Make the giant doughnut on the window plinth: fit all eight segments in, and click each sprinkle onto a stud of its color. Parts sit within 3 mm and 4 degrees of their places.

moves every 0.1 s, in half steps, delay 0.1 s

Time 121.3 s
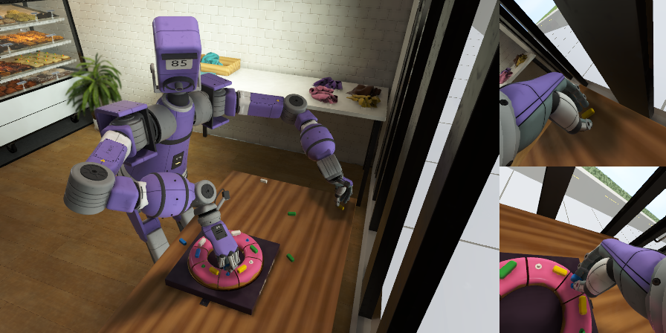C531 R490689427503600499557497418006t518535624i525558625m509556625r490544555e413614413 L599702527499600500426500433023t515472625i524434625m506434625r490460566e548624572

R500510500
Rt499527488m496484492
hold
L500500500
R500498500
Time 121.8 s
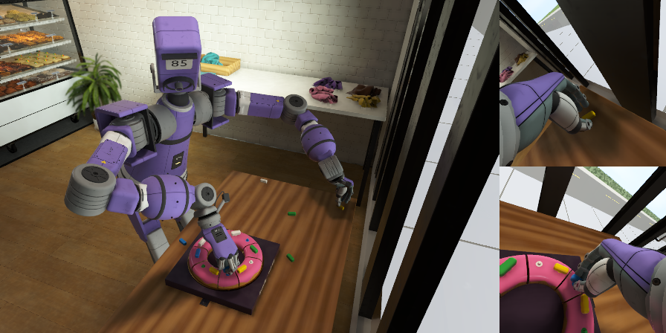C531 R490690427503600499557497418006t517535624i525558625m510556625r490544555e413615413 L599703528500600500426501432023t515472625i524434625m506434625r490460566e548625572

R500492498
R498486494
R490484473
R482486449500500502500
R471504424e444498504
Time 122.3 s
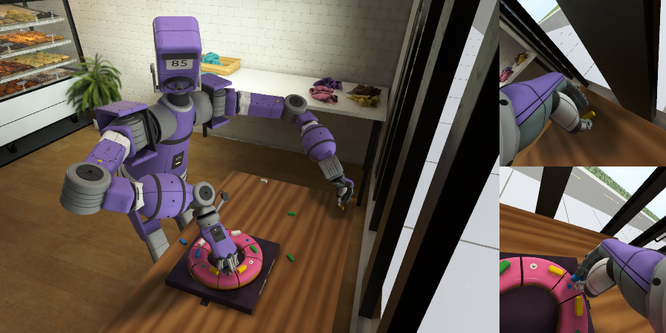C531 R488687422503600499557497418006t517535624i525558625m510556625r490544555e407614413 L599703528500600500426500432023t515472625i524434625m506434625r490460566e548625572

R464522409502500502500e441502506
R463536403502500502500e447508506
R464546409
R471550430500500502500
R476554444e486528503
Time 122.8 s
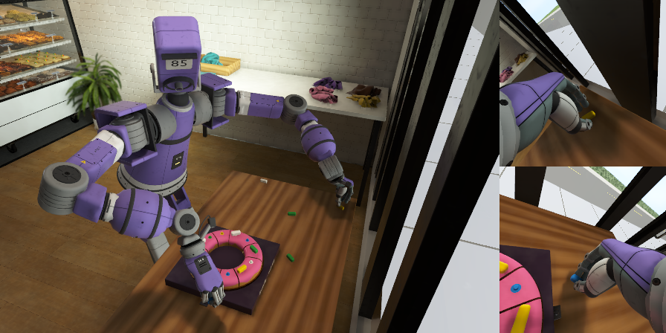C531 R480696399501600500557500418006t517535624i525558625m510557625r490544555e396616414 L599703528500600500426501432023t515472625i524434625m506434625r490460566e548625572

R487550463
R491544479
R498530494500500500500
R498518498
R500508500
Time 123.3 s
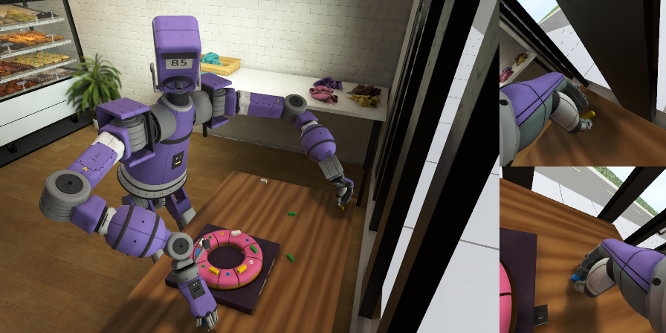C531 R478706394500600500557500418006t517535624i525558625m510557625r490544555e397621414 L599703528500600500426501432023t515472625i524434625m506434625r490460566e548625572

hold
hold
hold
R500506500
R500512500
R500514500
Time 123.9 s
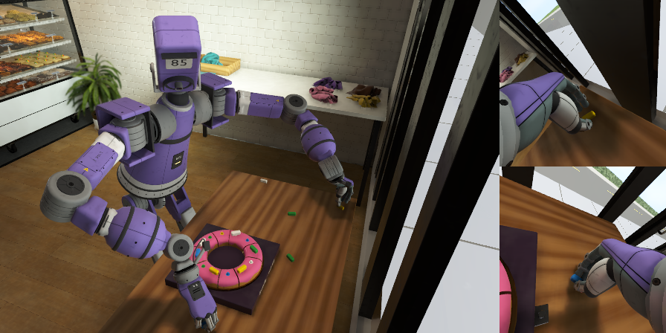C531 R477708394500600500557500418006t517535624i525558625m510557625r490544555e397621414 L599703528500600500426501432023t515472625i524434625m506434625r490460566e548625572

R502510500t500521492i499494498m496486493
R500504500t500507498i500498499m498496498
R500500500t500499500i500501500m501500500
R500498500t500499500i500501500m501501500
R500496500t500499500i500502500m501502500
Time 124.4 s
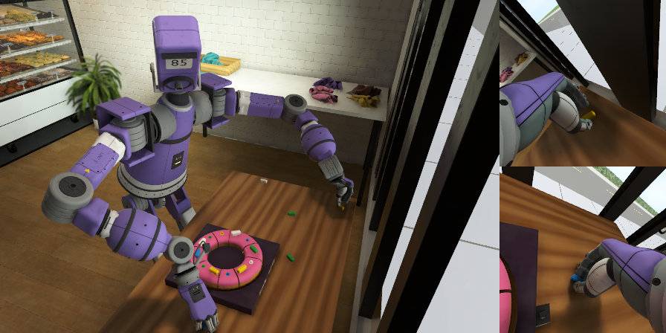C531 R478709394500600500557500418010t518533625i525559625m510558626r490544555e398622414 L599703528500600500426501432023t515472625i524434625m506434625r490460566e548625572

R500490500t500499500i500502500m500502500
R500482500t499495499i500506500m500507499r500499502
R498476500i499505500m498508499r500498505
R496474500t498496500m498505500r500497506
R492480499m497502501r500498506
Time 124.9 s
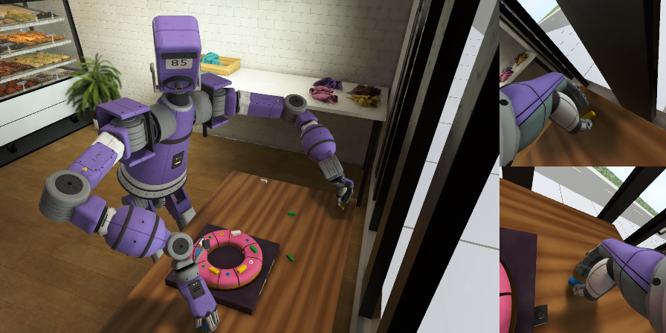C531 R477704394500600500557500418022t517528624i524565625m508566625r490541560e395620414 L599703528500600500426501432023t515472625i524434625m506434625r490460566e548625572

R490490499t499500501r500499505
R494496500i500500501m499499500
R498498500r500500502
hold
Rr500500501
hold
R504504500500504500500
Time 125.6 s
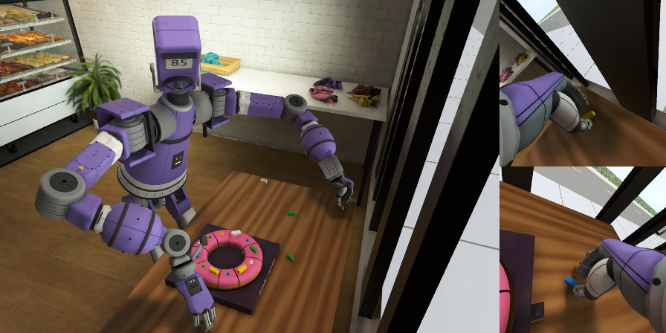C531 R476703394500600500557500418022t516528625i524565626m507566625r490540566e394620415 L599703528500600500426501432023t515472625i524434625m506434625r490460566e548625572

R508508503500508500500
R508510505500508500500
R506512502500506500500
R504516502500504500500
R504520500e516504497
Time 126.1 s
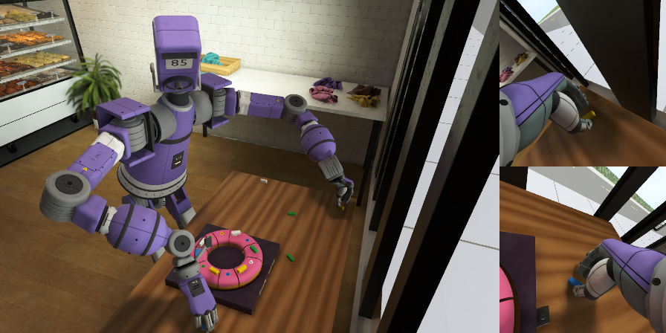C531 R478706395500600500553500415022t516528625i524565626m507566625r490540566e397621414 L599703528500600500426501432023t515472625i524434625m506434625r490460566e548625572

R502518500500502502500e516500497
R502512500t499504500i500496500m500497500
R500508500t499506500i500494500m500495500
Rt500506500i500493500m500495500 L500500500
R500502500t500506500i500493500m500495500
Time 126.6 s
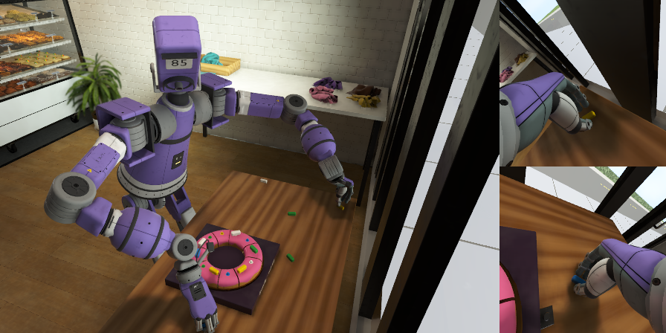C531 R478709395499600500552500415012t515533625i524560626m507561625r490540566e400622414 L599703528500600500426501432023t515472625i524434625m506434625r490460566e548625572

Rt500506500i499493500m500495500
Rt500501499i499498499m500497500
Rt501513495i498493497m499495497r500500499
Rt503524490i498489495m499491495r500500497
Rt504531487i497485494m499488494
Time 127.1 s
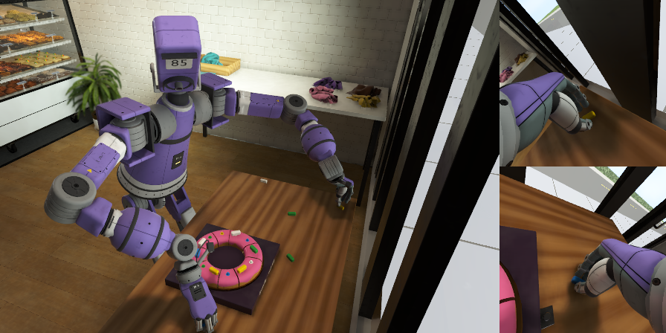C531 R478709395499600500552500415007t514535624i524557626m506558625r490540565e400622414 L599703528500600500426501432023t515472625i524434625m506434625r490460566e548625572

Rm499487494r500500497
R500494500r500500497
R502484502m499487493r500500497
R503468510r500500497
R507456521500498498500
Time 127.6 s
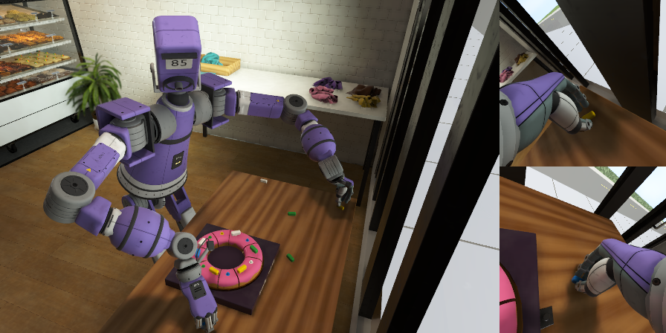C531 R478705396499600500552500415006t514536624i524557626m506558625r490540560e399621414 L599703528500600500426501432023t515472625i524434625m506434625r490460566e548625572

R515446539498498498500r500501497
R524440558498496498500
R529442572e518478495
R532446581500496498500r500501499e532480496
R532456584500494498500e542484497
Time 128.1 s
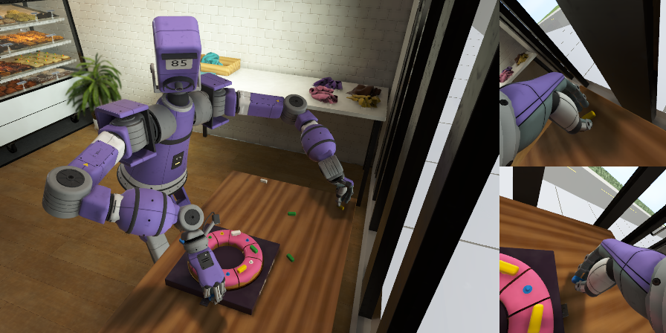C531 R484691411501600499554498416006t514536624i524557626m506558625r490542557e401616413 L599703528500600501426501432023t515472625i524434625m506434625r490460566e548625572

R532464581498494498500e546486495
R525486568t504528488r500501499
R520498554500498498500
R512508531
R505516512
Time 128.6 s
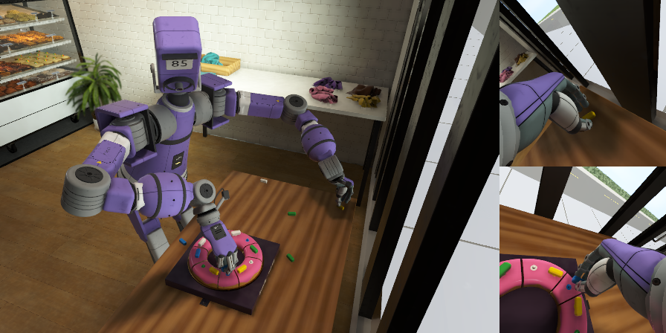C531 R490687427503600498557496418006t514536624i524557626m506558625r490543556e411616413 L599703528500600500426501432023t515472625i524434625m506434625r490460566e548625572

R502516502
R500516500
hold
R500504500
hold
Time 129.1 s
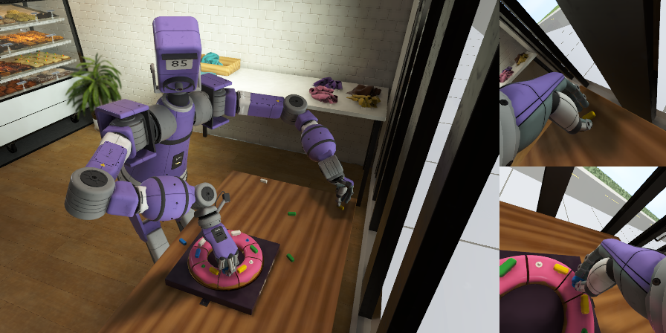C531 R490690427503600498557497418006t514536624i524557626m506558625r490543555e412617413 L599703528500600500426501432023t515472625i524434625m506434625r490460566e548625572

hold
R502510498t507539479i495478490m499482490 L502504504500498500500
R502518498t508543474i495476488m498480488 L501508508
R502516500t508544473m501479488 L501512508498498502500
R502508500i493475487m503481489 L501512508
R500508498t506544474m499480489 L502516504
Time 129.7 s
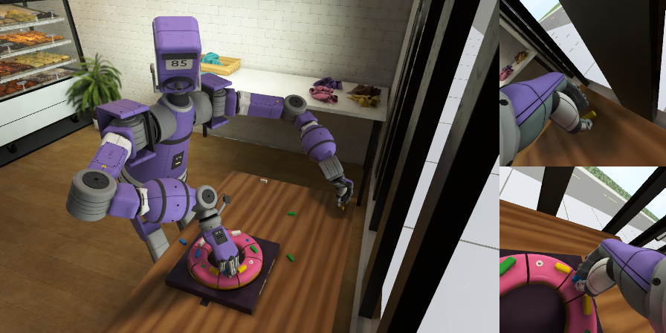C531 R491692427504600498557496418005t516536624i524557626m505557624r490543555e413618413 L599705529500600499427499431023t515472625i524434625m506434625r490460566e548626573

R498508498 L502520502
R498510500 L502518500
R498514502 L502512500t500496500i500501501m500503500
R498522504 L500508500t500494500i500503501m500505500
R496530504e508508501 L500506500t500494500i500505500m500505500
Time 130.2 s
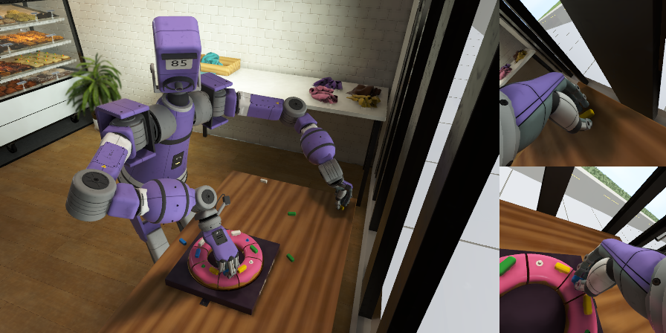C531 R491693427504600498557496418005t515536624i525556626m506558624r490543555e413619413 L600709530500600499427499431018t515469625i524435626m506437626r490460566e548628572

R494538504t506544473i493476488 L502504498t500494500i500507500m500506500
R494538504t504535482i495482492m499484492 Lt500495500i500506500m500505500
R496528502t501513496i498494498m500494498 Lt500499500i500506500m500501500
R498512500t501499500i500501500m501500500 Lt501490497i499505498m500505498
R498506498t501498500i499501500m502500500 Lt503472487i497512494m499513493r500500498
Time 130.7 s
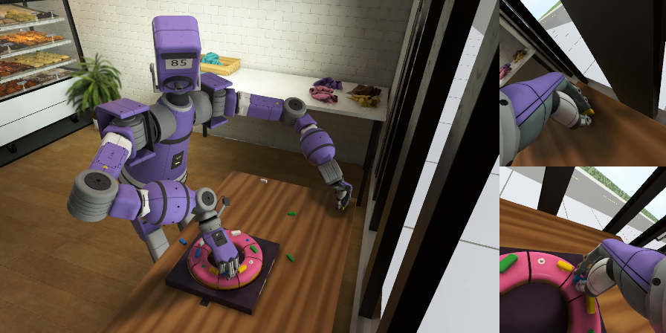C531 R491694427504600498557496418008t514535624i526558626m505559625r490543555e414619413 L600709530500600500427499431009t515466625i524442626m506441626r490460566e547628572

R500502498t501498500i500501500m500501500 Lt506458476i496519490m499520488r500500497
R500500498t501498500i500502499m500502499 Lt507456473i496522489m498522486r500500497
Rt501494500i500507499m500505499r500499502 Lt507458475i496523489m500522487r500500497
Rt501492500i499508500m501508500r500499505 Lr500500497
Rt500495500i499505500m501505501r500497506 Lr500500497
